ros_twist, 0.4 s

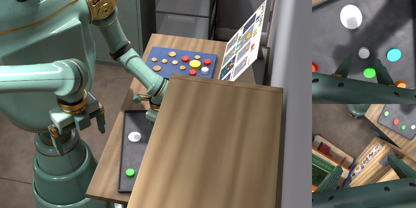R 482 -93 478, 0 0 -100, 0 100 0, 110. L 269 309 63, 0 -1 -100, -35 94 -1, 52. Base. Camera 1225 -389 1348, -58 42 -70, 61 79 -3

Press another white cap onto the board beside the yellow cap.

right_twist: {linear: {x: 0.000, y: 0.000, z: 0.000}, angular: {x: 0.00, y: 0.00, z: 0.00}}
right_gripper: {position: 0.110}
left_twist: {linear: {x: 0.002, y: -0.001, z: -0.018}, angular: {x: 0.00, y: 0.00, z: 0.00}}
left_gripper: {position: 0.052}
cmd_vel: {linear: {x: 0.000, y: 0.000}, angular: {z: 0.000}}
